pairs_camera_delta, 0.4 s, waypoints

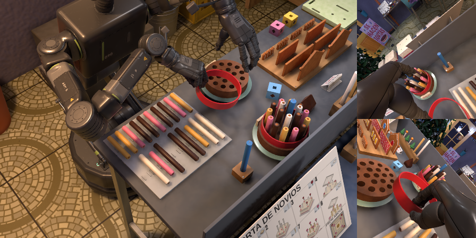R 63 -118 1349, 21 63 75, 97 -3 -24, 0, tips 15 38 124, 23 52 125, 6 53 125, -10 42 56, -22 42 51. L 157 -179 1156, 0 61 79, -68 -58 45, 96, tips 15 12 123, 21 -106 124, 4 -106 125, -13 -107 122, -28 -104 102. Base. Camera 1932, 0 -62 -79

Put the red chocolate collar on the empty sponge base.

R: position x=+44 y=-90 z=+80 rotation rx=+0.4 ry=-6.9 rz=-8.9 grip=+1 thumb thumb_x=+2 thumb_y=+12 thumb_z=-4 index index_x=-1 index_y=-7 index_z=-3 middle middle_x=-1 middle_y=-6 middle_z=-3 ring ring_x=+0 ring_y=+0 ring_z=+0 little little_x=+0 little_y=+0 little_z=+0 | L: position x=+1 y=-1 z=+0 rotation rx=-0.1 ry=+0.0 rz=+0.0 | base forward=+0 left=+0 turn_left=+0.0
